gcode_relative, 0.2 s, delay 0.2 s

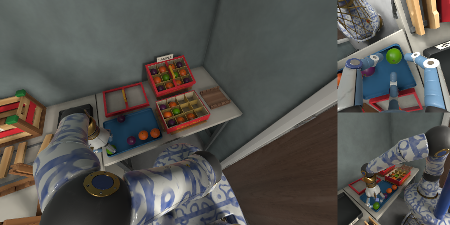R 289 349 74, 0 0 -100, 76 65 0, 55, tips 0 -35 146, 31 18 146, -31 17 147. Base. Head -16 56. Camera 8 132 672, 54 -15 -83, -27 -96 0

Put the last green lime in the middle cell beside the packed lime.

G91 G1 X0.0 Y0.2 Z-10.2
